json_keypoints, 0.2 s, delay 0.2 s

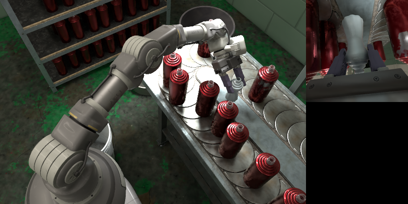R 684 4 891, 1 -76 -65, 100 1 1, 48. Camera 119 -348 1717, 27 47 -84, 85 -52 -2
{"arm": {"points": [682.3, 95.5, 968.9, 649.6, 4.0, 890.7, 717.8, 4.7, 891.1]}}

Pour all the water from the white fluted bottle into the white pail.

{"arm": {"points": [648.3, 108.0, 1083.1, 643.3, 12.5, 1005.1, 699.5, 27.0, 1005.3]}}
